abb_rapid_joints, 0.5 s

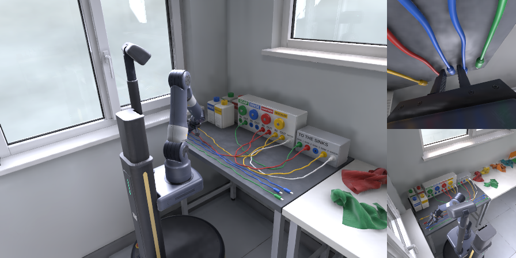R joints -27 21 119 68 40 -116, 325 288 17, 1 67 -74, -100 1 0, 28. Torso joints 369. Base. Camera -580 -1111 812, 51 75 -42, 81 -59 -6
MoveAbsJ [-27.5,20.5,118.5,67.9,40.1,-116.4], vmax, fine, tool0;
g_MoveTo 28.0;
Set_torso [368.9];
Set_base [0.0,0.0,0.0];

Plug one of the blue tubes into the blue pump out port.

MoveAbsJ [-27.5,21.1,118.5,68.4,39.9,-117.1], vmax, fine, tool0;
g_MoveTo 0.0;
Set_base [-0.2,0.0,0.0];
